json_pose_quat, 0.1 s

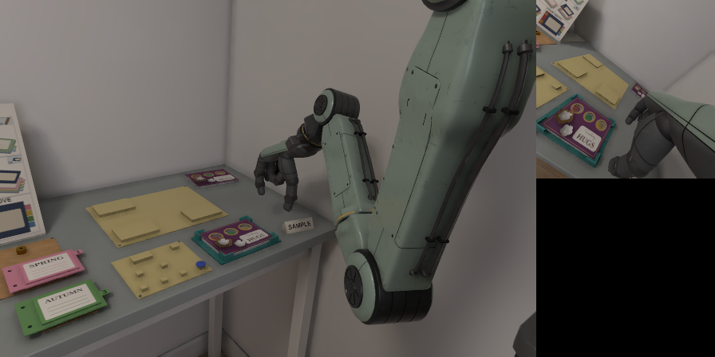R 506 -125 101, 2 1 -100, 100 6 2, 48, tips 19 10 149, 20 102 149, 8 52 89, -13 49 80. Base. Camera -110 393 461, 72 -58 -37, -60 -80 8
{"arm": {"position": [0.506, -0.125, 0.101], "rotation": [0.006, 0.684, 0.729, 0.009], "gripper": 0.048, "thumb": [0.019, 0.010, 0.149], "index": [0.020, 0.102, 0.149], "middle": [0.008, 0.052, 0.089], "ring": [-0.013, 0.049, 0.080]}, "base": [0.000, 0.000, 0.000]}

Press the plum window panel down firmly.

{"arm": {"position": [0.507, -0.127, 0.101], "rotation": [0.009, 0.685, 0.729, 0.007], "gripper": 0.047, "thumb": [0.019, 0.011, 0.149]}}
